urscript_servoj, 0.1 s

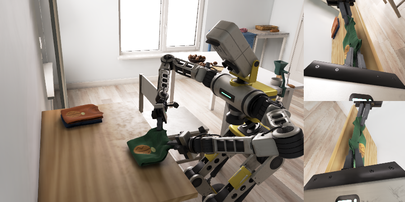R joints 109 59 -132 126 -24 0 -150, 419 -77 69, 38 81 -44, 39 29 87, 7. L joints 108 56 -131 125 -23 -1 -150, 420 65 70, 37 -82 -44, -39 29 -87, 9. Torso joints 226. Base. Camera 859 933 710, -33 -85 -41, -94 35 3
servoj([1.8993, 1.0299, -2.2998, 2.1930, -0.4245, -0.0027, -2.6120]) # right
rq_move(239) # right
servoj([1.8913, 0.9851, -2.2864, 2.1821, -0.3982, -0.0172, -2.6128]) # left
rq_move(235) # left
set_torso([0.226])
set_base([0.000, 0.000, 0.0000])

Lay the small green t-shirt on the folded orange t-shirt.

servoj([2.0274, 0.9752, -2.3598, 2.1449, -0.3370, 0.1048, -2.5096]) # right
rq_move(244) # right
servoj([2.0052, 0.9369, -2.3341, 2.1318, -0.3145, 0.0898, -2.5194]) # left
rq_move(241) # left
